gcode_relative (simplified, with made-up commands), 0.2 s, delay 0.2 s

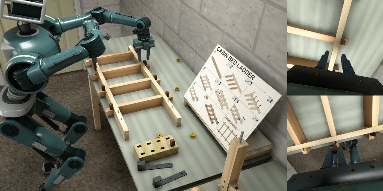R 310 104 134, 0 0 -100, 24 -97 0, 14. L 585 131 113, 0 0 -100, 97 25 0, 39. Base. Camera 436 -1335 964, 8 79 -60, 99 -10 0

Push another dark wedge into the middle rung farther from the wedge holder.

T1 G91 G1 X0.4 Y-1.7 Z-9.3 A0.5 B0.0 C0.0 S0.0
